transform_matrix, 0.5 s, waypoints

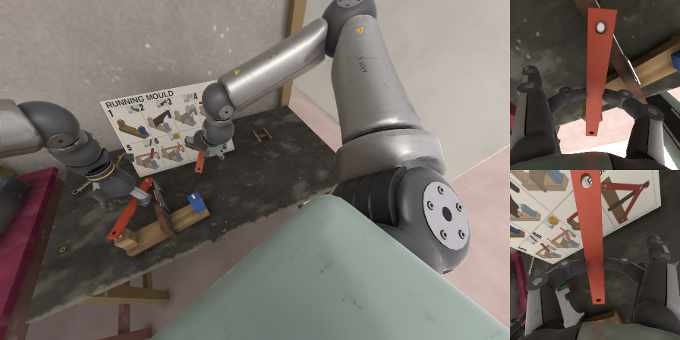R 591 -190 139, 66 2 -75, -49 -74 -45, 19, tips 0 -19 128, 23 81 144, 0 17 129, -23 77 145. L 536 83 108, -1 3 -100, -73 -69 -1, 19, tips 0 19 128, 23 -87 141, 0 -17 130, -23 -87 141. Base. Camera 114 -49 587, 48 -39 -79, -63 -78 0
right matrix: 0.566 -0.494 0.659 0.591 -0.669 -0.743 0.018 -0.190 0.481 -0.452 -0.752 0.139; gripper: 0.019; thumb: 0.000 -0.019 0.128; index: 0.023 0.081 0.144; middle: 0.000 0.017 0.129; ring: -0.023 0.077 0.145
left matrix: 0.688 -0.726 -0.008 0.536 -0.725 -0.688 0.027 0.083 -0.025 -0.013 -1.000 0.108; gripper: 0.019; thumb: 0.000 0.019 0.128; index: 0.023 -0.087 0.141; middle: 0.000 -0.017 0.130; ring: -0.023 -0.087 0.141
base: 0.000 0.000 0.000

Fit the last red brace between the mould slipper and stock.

right matrix: 0.566 -0.494 0.659 0.591 -0.670 -0.743 0.018 -0.190 0.481 -0.452 -0.752 0.139; gripper: 0.004; thumb: 0.000 -0.012 0.125; middle: 0.000 0.006 0.124
left matrix: 0.688 -0.726 -0.009 0.536 -0.725 -0.688 0.028 0.084 -0.026 -0.013 -1.000 0.096; gripper: 0.004; thumb: 0.000 0.013 0.125; index: 0.023 -0.089 0.140; middle: 0.000 -0.006 0.125; ring: -0.023 -0.089 0.140
